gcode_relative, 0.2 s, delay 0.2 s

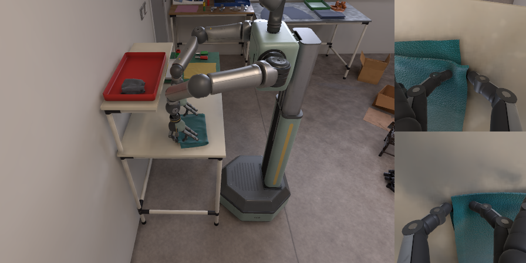R 540 -50 20, -2 0 -100, -100 -6 2, 28, tips 0 -24 145, 23 101 130, 0 22 146, -23 103 129. L 526 186 20, -9 0 -100, 99 5 -9, 24, tips 0 22 145, 23 -102 129, 0 -21 146, -23 -98 133. Base. Camera 367 1243 1039, 4 -74 -67, -100 -3 -2

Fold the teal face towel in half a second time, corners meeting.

T1 G91 G1 X-2.2 Y-0.1 Z0.6 A0.0 B0.2 C0.0 S14.7
T1 M100 (thumb) 0.0 2.6 0.0
T1 M100 (middle) 0.0 -1.5 -0.2
T2 G91 G1 X-1.7 Y-0.2 Z-0.1 A-0.1 B-0.3 C-0.1 S12.5
T2 M100 (thumb) 0.0 -2.6 0.0
T2 M100 (middle) 0.0 1.5 0.8
